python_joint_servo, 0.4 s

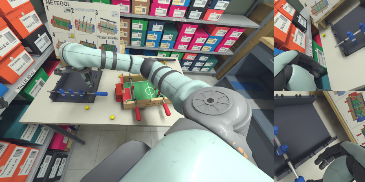R joints 65 34 -46 98 101 -142 138, 511 -112 128, -27 7 -96, 86 -42 -28, 32, tips 12 17 104, 18 62 105, 3 62 105. L joints 52 57 -32 112 84 -94 60, 528 202 171, 0 0 -100, -94 35 0, 36, tips 13 -15 104, 18 -64 106, 3 -64 106. Torso joints 254. Base. Head -40 49. Camera 112 -49 551, 42 -42 -80, -64 -77 7
right.servo_j([1.137, 0.602, -0.800, 1.713, 1.767, -2.473, 2.405])
right.gripper.move(0.032)
right.move_thumb(0.012, 0.017, 0.104)
right.move_index(0.018, 0.062, 0.105)
right.move_middle(0.003, 0.062, 0.105)
left.servo_j([0.904, 0.995, -0.555, 1.946, 1.470, -1.633, 1.049])
left.gripper.move(0.036)
left.move_thumb(0.013, -0.015, 0.104)
left.move_index(0.018, -0.064, 0.106)
left.move_middle(0.003, -0.064, 0.106)
torso.move(0.254)
base.move(0.000, 0.000, 0.000)
head.move(-0.694, 0.849)

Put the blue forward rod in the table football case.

right.servo_j([1.237, 0.409, -0.843, 1.418, 1.665, -2.398, 2.542])
right.gripper.move(0.033)
right.move_thumb(0.013, 0.017, 0.104)
left.servo_j([0.904, 0.995, -0.555, 1.947, 1.471, -1.633, 1.050])
left.move_index(0.018, -0.064, 0.105)
base.move(0.000, 0.000, 0.001)
